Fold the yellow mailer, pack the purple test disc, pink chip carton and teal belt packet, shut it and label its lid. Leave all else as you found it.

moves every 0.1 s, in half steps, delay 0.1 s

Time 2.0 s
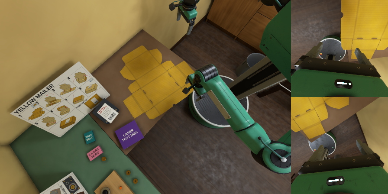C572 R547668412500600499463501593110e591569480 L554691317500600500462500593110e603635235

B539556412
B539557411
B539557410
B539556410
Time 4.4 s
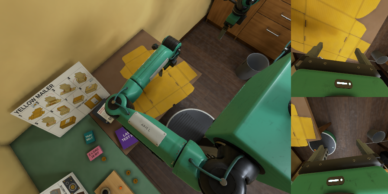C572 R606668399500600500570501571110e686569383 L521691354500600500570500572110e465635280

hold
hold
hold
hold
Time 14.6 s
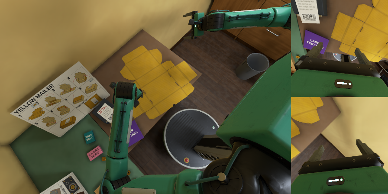C572 R549674414456572553497439579110e668633385 L472681296500600500570500571110e463643204

R505538426436560501500e449524506
R505526426444556496500e449520506
R505518428450552492500e451518506
R507510430457546491500e456516505
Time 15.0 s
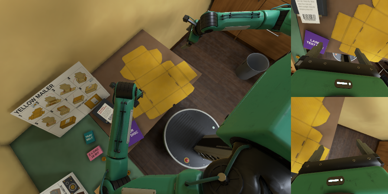C572 R550682399474591531535478591110e658638386 L472681296500600500570500571110e463643204

R509504432463540487500e460514505
R508498440469536486500e462510505
R508494446475530486500e464508503
R507492456479526486500e470506504
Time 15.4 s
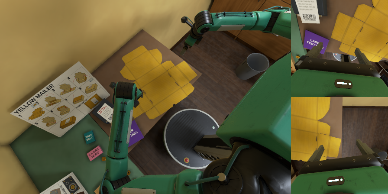C572 R551682386489599512559496581110e650641387 L472681296500600500570500571110e463643204

R509492463483520489500e474506502
R508492471487516491500e480504503 L502498498
R506494478490510493500e484504501
R503496486494506496500e488502501
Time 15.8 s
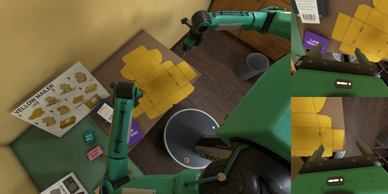C572 R553681378498600501569500572110e646642388 L472681296500600500570500571110e463643204

hold
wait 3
R502498498
R504496498
hold
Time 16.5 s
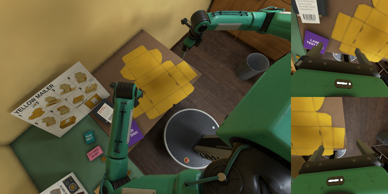C572 R553681377500600500570500571110e645642388 L472681296500600500570500571110e463643204

R502498498
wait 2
R498522502500506498460 L491514511500502500460
R493550508500512498460 L480532527500506500460
R485588515500520500460 L462558549498512500460
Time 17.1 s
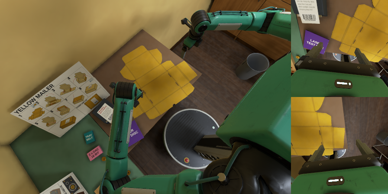C572 R553682378500600500571500570098e645643387 L471682296500600500571500571101e463643205

R480610521502524500460 L447578566500518500460
R485600517502522500472 L442592576500520500461
R489570511502516500500 L442590574500520500500
R496534504 L456570557502516502500
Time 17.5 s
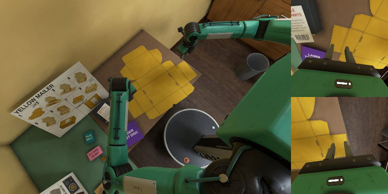C572 R549702381501600500581499559030e643649382 L461697309501600499578500562030e464646216

R498510500500502502500 L471544536502510502500
L487520517
L496504506
R502498498
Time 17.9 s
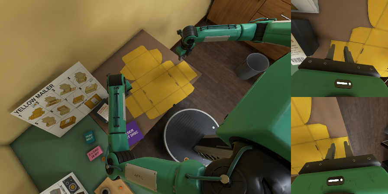C572 R548707382501600500583500556030e642651381 L455708318500600499583500556030e465648225

hold
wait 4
L502498496
hold
hold
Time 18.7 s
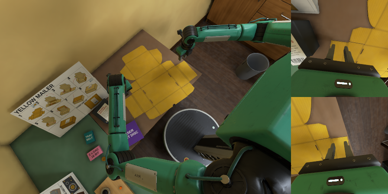C572 R549707382500600500583500556030e642651381 L454708318500600500583500556030e465648225

hold
R493526510 L493540514
R487552519 L484578525
R484568521 L486584521
R489562517 L493560510
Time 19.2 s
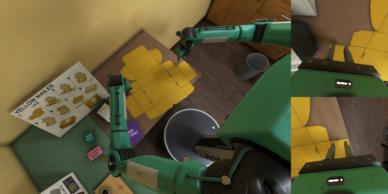C572 R547712384501600500583500556030e641652380 L453716320500600499583500556030e467650229

R496546506 L500530502
R502528500 L502508498
R502514498
hold
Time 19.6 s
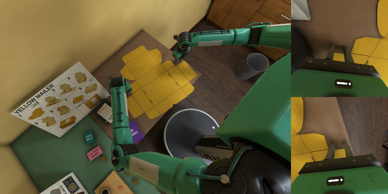C572 R546722386500600500583500556030e638655377 L452724322500600500583500556030e470651232

hold
R500498498
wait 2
R500502498
R500504498
R500504498
hold
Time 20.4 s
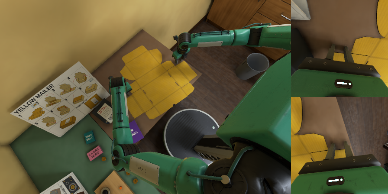C572 R545723386500600500583500556029e638655377 L452724322500600500583500556030e470651232

hold
R507502492500498500500 L513502483500498500500
R511502487500494500500 L527500466500494500500
R513502487500490498500 L540500451500490500500
R511502491500484498500 L546500443500484498500
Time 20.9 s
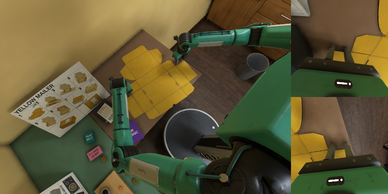C572 R546723386499600500582500557030e639655377 L454724319500600500582500557030e470652228

R506502496500480498500 L550500442500482498500
R504502500500480498500 L552500442498480500500e510506447
R502502502500482498500 L548500447498482500500
R504502502500484498500 L539500457500486498500
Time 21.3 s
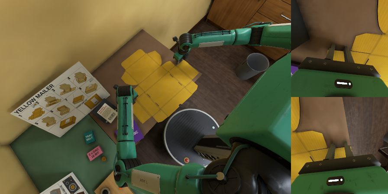C572 R546723385500600500575500566030e639654378 L464724308500600500574500567030e472654216

R504502502500490500500 L526500474500492498500
hold
R504502500500498498500
hold
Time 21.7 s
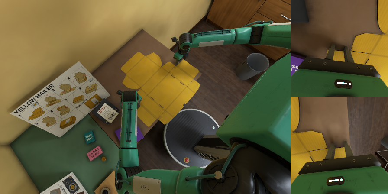C572 R546723386499600500570501572030e639653379 L469724302500600500569500572030e474655210

hold
R500486504502500500530 L496484504500500500514
R495470510500500500500 L493468508
R491450513496502506500 L502450498502504502500
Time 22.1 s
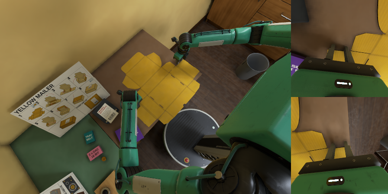C572 R546723386500600500569500572037e639653379 L469723302500600500570500572042e473655210

R491438513489502511500e510478521 L521444482506512506500
R491408519480504521500e524468526 L549442458513532519500
R486378525474506526500e530462528 L573450437518552529500
R484360529472506532500 L586458424523566538500
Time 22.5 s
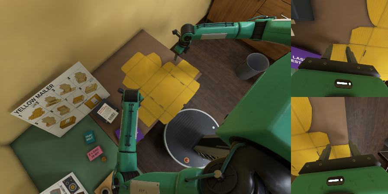C572 R544710389492599493570511570060e642648383 L472712299494600504576502564044e471651204

R484360529470506532500 L588464422525570540500
R484362531470506532500 L590466422525572542500
R482368531470506532500 L590470428525570542500
R486394523476504526500 L585482438525566546500e518460419
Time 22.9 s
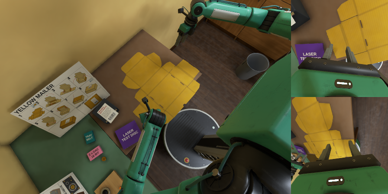C572 R541681396470591473567541562060e648641388 L490704284474592529595520523044e472643181

R491426515485502517500 L580498452526562552500
R495464508491502507500 L572518469526556556500
R498488502 L567534483526550560500
L567542491529548564500
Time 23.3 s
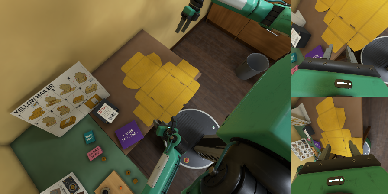C572 R538664400457582463562557554060e649638390 L507703274463573558584552488044e478638167

L567544491531548566500e544538497
L567546495531548568500e537542515
L566546503531546566500e534550529
L562546523533538563500e539564547
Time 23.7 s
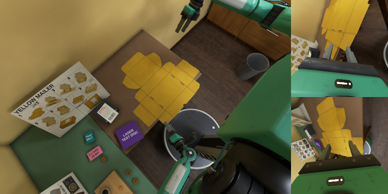C572 R538664400457582463562557554060e648638390 L521713272461540583545587479044e488646166

L553542546536528555500
L535530571529518538500
L514520585520510522500
L496508578509504511500
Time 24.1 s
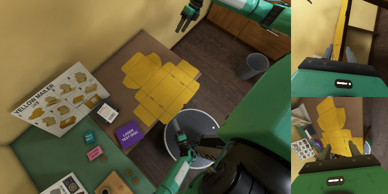C572 R538664400457582463562557554060e648638390 L532722281471505596505600496044e496660178

L490502559
L492500529
L497500510
hold
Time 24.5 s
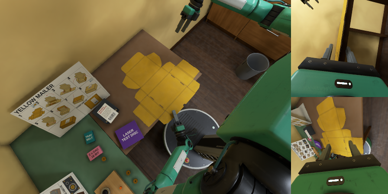C572 R538664400457582462562557554060e648638390 L531723294473500596500600500044e498664186

L500498498
R500498500500500502500 L500498498500500500460
R489502513493502508500 L500498498500500500460
R474506530485502513500 L500498498500500500461
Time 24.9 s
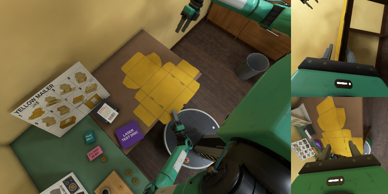C572 R538664400457582462562557554060e649638390 L530723294473500596500600500040e498664186

R450512556474504524500
R432514579465508536500 L500496498
R438514574467508534500 L500474500502500502500
R456510553476506524500 L502446500504500504500
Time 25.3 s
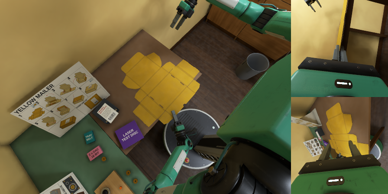C572 R529667411443566451553575540060e639643388 L530723294473500596500600500003e497664186

R478502526489504511500 L502418500508500507500
R494498506496502504500 L502402500510500507500
L504392504511500509500e475476484
L506394506509500509500e477480488
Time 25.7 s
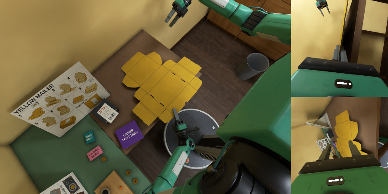C572 R523668418435554446545584530060e630645388 L530708295473497596497600502003e494660181

L515404517510500507500
L526416528508500505500
R500498498 L537438537
L541458539504500502500
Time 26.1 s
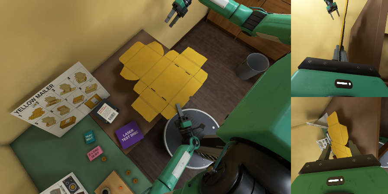C572 R523668418435554446545584529060e630645388 L533688298473491596492599507003e492658180

L530478526
hold
hold
hold
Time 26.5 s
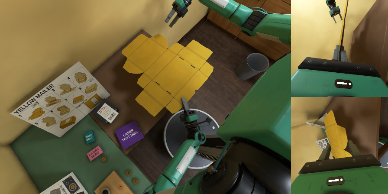C572 R523668418435554446545584529060e630645388 L539683304473490596491599508003e496662183

L500498498
hold
hold
R500496496
hold
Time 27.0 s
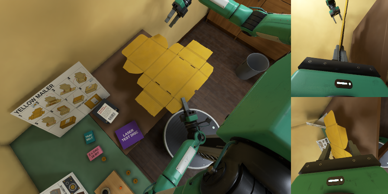C572 R523668418435554446545584529060e630645388 L539683304473490596491599508003e496662183

hold
hold
R497516490491500513500
R492538479478502528500
R482562467463502545500
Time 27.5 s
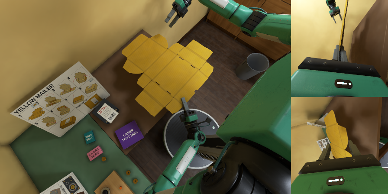C572 R522669418434550445542586528060e630646387 L539683304473490596491599508003e496662183

R475570460456502555500
R464564451460504549500
R450542446473504534500
R438522441487502519500
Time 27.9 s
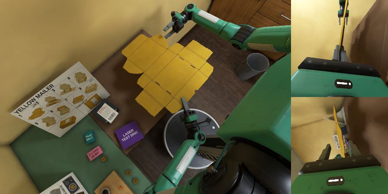C572 R517683410423509437511599501060e619657375 L539683304473490596491599508003e496662183

R432504443
R443498452
R458496465
R479498480
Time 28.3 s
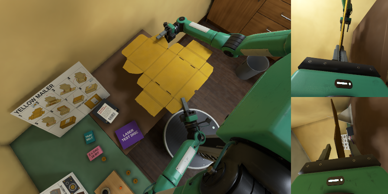C572 R504685399422499438503600495060e610661368 L539683304473490596491599508003e496662183

hold
hold
hold
hold
R500498498500500500460
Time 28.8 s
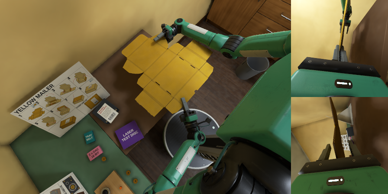C572 R502686397422499438503600495060e609662367 L539683304473490596491599508003e496662183

R500498498500500500460
R500498498500500500460
R502498498500500500467
hold
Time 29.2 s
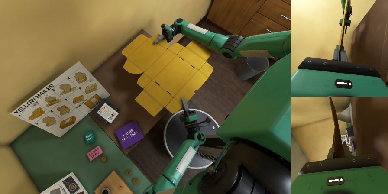C572 R501686397422499438503600495015e609662367 L539683304473490596491599508003e496662183

hold
hold
hold
R500478500511500511500 L500498500500500498500
R500458500522500524500 L500498500496500494500
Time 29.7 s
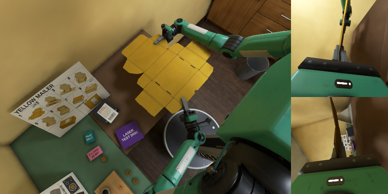C572 R502685397422499438503600495002e609662367 L539683304473490596491599508003e496662183

R504442496532500532500e512502501 L500498500493500489500
R509434491535500539500e518506497 L500498500489500487500
R515426483541500545500 L498498502487500485500
R522422476546500550500 L498498504485500485500
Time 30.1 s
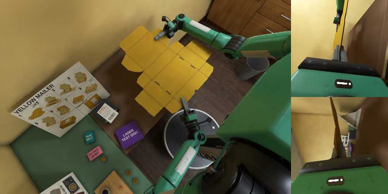C572 R502673396422495438479596518002e612663366 L539683304473499596499600501003e496661182

R533422464552500554500 L496498506485500483500
R542424453554498556500 L493498508483498483500
R553432440556498558500 L491496509481498481500
R561442432556498558500 L491498511481498481500e489498511
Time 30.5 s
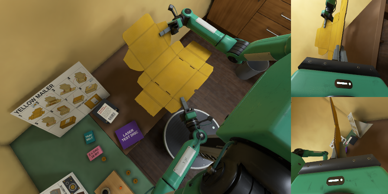C572 R509657390424489436447568550002e618666362 L538683305474514595512599489003e496660180

R570456427558498560500 L493498510481498481500
R574468425558498560500 L493500510481500481500
R576484423556498558500 L493500508479500480500
R574498423554498558500 L494500506479500482500
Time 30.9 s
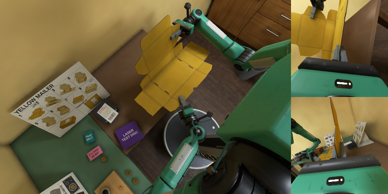C572 R523649376430487430429515569002e628672352 L536683306476529593526594477003e493660181

R569512429552498556500 L494502506481500483500
R565522435548498552500 L496504506481500485500
R556532442543498545500 L494502506483500485500
R550538450539498541500 L496502506483500487500
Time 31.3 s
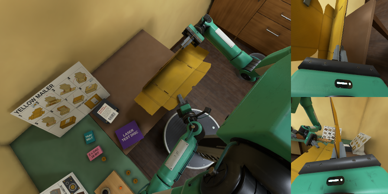C572 R538653362435487425433463564002e637676339 L535683308481542589537587467003e490659184

R539536459533498537500 L496502504485500489500
R530530470526498528500 L498502504487500491500
R517518481515498517500
L500502500494500498500
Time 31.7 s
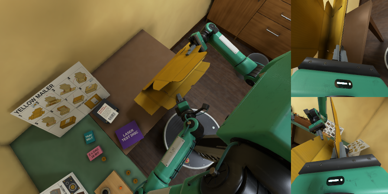C572 R545660355438489422445436553002e642678330 L534684309485550585544581460003e488659187

R494496502496500496500 L498506502489500491500
R485490509489500487500 L496508504481502483500
R479486516483500483500 L494512506472502476500
R476486520479500480500 L493518508466500469500
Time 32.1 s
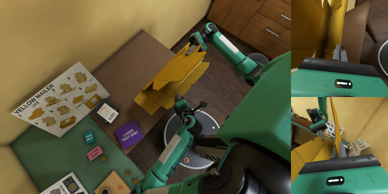C572 R544660356437489423442440555002e642678330 L533685309490558581550573454003e485658189

R472486524476500476500 L491520509460500465500
R470486528472500472500 L489522511457500461500
R466488532470500470500 L487526513453502458500
R463492533468500470500 L485528513453502456500
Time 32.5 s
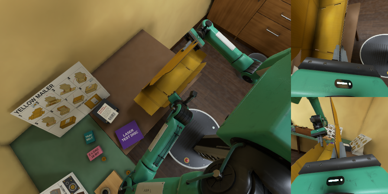C572 R538657362435488425433461564002e639677336 L531689311508577563566544438003e477655198

R461494535468500468500 L485530515451500454500
R463496533468500468500 L485530515453500454500
R463500533468500470500 L485532515455500457500
R466504532470500472500 L485532515457500459500
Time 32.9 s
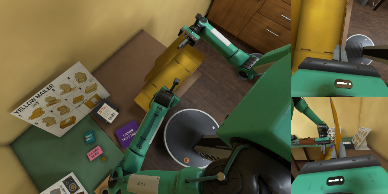C572 R530657369432487428428490569002e634675342 L528695314535586536572500431003e468650209

R468506530472500474500 L485530515461500461500
R472508526476500474500 L487528513464500465500
R476508520478500478500 L489524511470498472500
R483508517481500483500 L491520507476498478500
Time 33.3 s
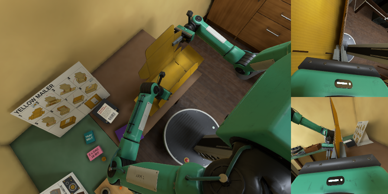C572 R524659375430487430429515568002e630674347 L525702317559580514566463435003e467649219

R491506509 L496512502489498491500
R498508502496500498500 L502508498502500504500
R504516494502500502500 L507508492513498515500
R507524492506500504500 L509510491518500521500
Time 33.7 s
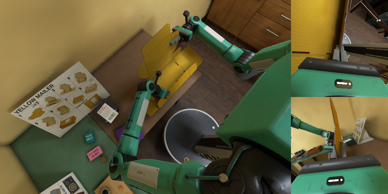C572 R522661377429486431430522567002e628673349 L525705318562578510565457437003e468651222

R507532490508500507500 L509512489524500526500
R507536490507500509500 L511516487528500530500
R509540491507500509500 L513518487532500534500
R509542491509500511500 L513520487532500534500
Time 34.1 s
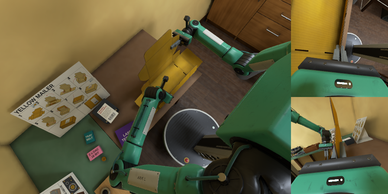C572 R524668375430486430429514569002e628674347 L526708316546585526571482432003e469651215

R511544489509498511500 L513520487532500532500
R509540489509498509500 L511520489530500532500
R509536491507500509500 L511518491528500528500
R509530493508500507500 L509516491524500526500
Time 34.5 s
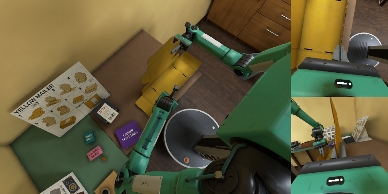C572 R525677374431486429428505569002e627675345 L529712313525586545572515432003e474654206

R506522494506500506500 L506512494519500517500
R504514496 L504508496511502513500
R502508496 L504504498
R500504496502500498500 L502504498502500500500
